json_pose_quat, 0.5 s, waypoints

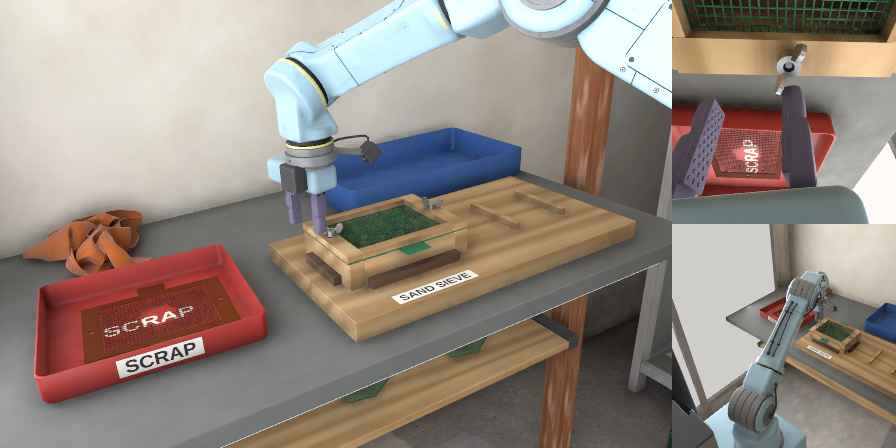R 680 229 907, -1 0 -100, -97 -24 1, 43. Camera 3 541 1230, 82 -41 -40, -48 -88 -7
{"arm": {"position": [0.680, 0.229, 0.907], "rotation": [0.002, 0.786, -0.618, -0.002], "gripper": 0.043}}

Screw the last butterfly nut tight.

{"arm": {"position": [0.694, 0.193, 0.907], "rotation": [0.003, 0.792, -0.610, -0.003]}}
